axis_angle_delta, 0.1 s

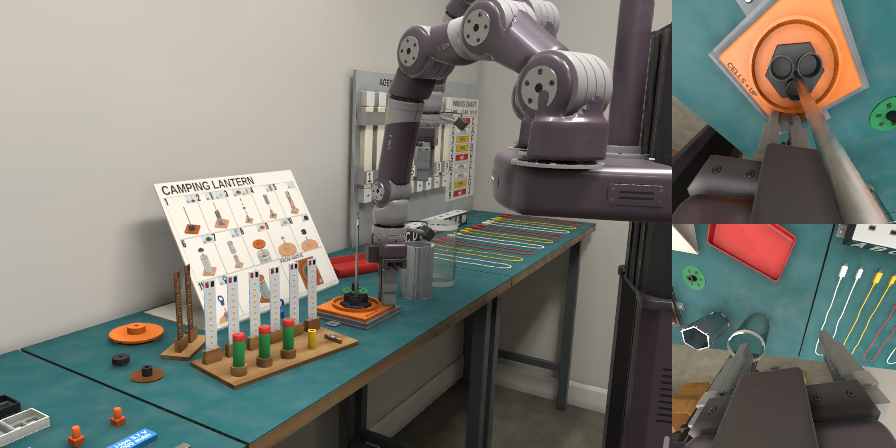R 321 -433 254, 0 0 -100, 0 -100 0, 94. L 347 -58 33, 1 0 -100, 43 -90 1, 16. Base. Camera 144 1152 407, 25 -95 -18, -97 -25 2

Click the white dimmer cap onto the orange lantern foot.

right position: 0.1 0.0 0.0; rotation: -0.93 0.36 0.12 0.1
left position: 0.0 0.1 -0.9; rotation: 0.76 -0.48 0.43 0.1; gripper: 0.0
base: 0.0 0.0 0.0
